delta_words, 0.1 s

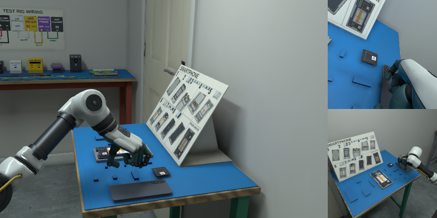R -83 434 854, 0 100 5, 100 0 5, 33, tips 15 14 109, 15 80 110, 7 43 75, -10 41 66, -21 39 59. Base. Camera 480, 1 28 96, 100 -4 0

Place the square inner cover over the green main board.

R right 13 down 2 away 4 tipaway 1 ccw 2 open 1t500500501i500500500m500500499r500500500l501500499 B500500500
